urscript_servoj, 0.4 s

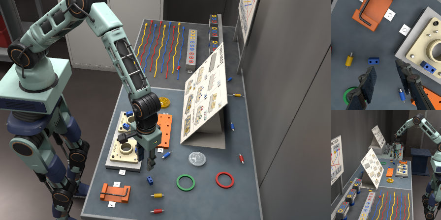R joints 10 44 -24 95 23 46 -92, 495 -244 101, -1 0 -100, -73 68 1, 43. Torso joints 452. Base. Camera 589 -889 1001, -4 71 -70, 99 9 4
servoj([0.1809, 0.7711, -0.4193, 1.6639, 0.4004, 0.8059, -1.6034])
rq_move(176)
set_torso([0.452])
set_base([0.000, 0.000, 0.0000])

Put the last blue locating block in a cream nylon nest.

servoj([0.1839, 0.9145, -0.4654, 1.5492, 0.5046, 0.8082, -1.4185])
set_base([0.000, 0.000, 0.0001])
